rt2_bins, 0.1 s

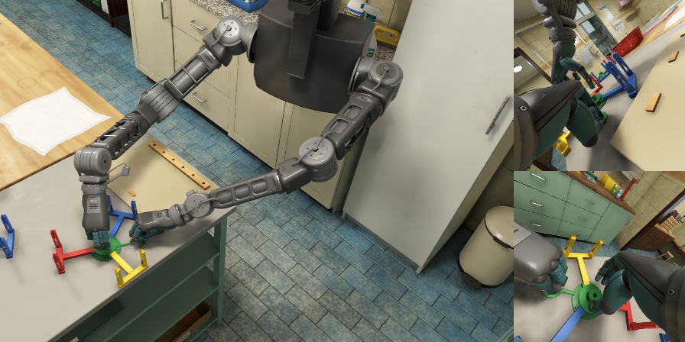R 710 -300 62, -2 -1 -100, 87 50 -2, 42, tips 16 19 124, 23 75 125, 6 76 125, -10 40 66. L 646 -239 9, 34 -31 -89, -50 74 -45, 0, tips 21 -44 80, 17 -51 125, 6 -44 75, -10 -40 67. Base. Camera 1269 327 1149, -66 -24 -72, -41 91 8

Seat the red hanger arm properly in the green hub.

0 134 122 126 124 124 135 154 128 130 128 128 127 128 128 127 128 128 128 128 128 128 128 128 128 128 255 128 128 128 128 128 128 128 128 128 128 128 128 128 128 128
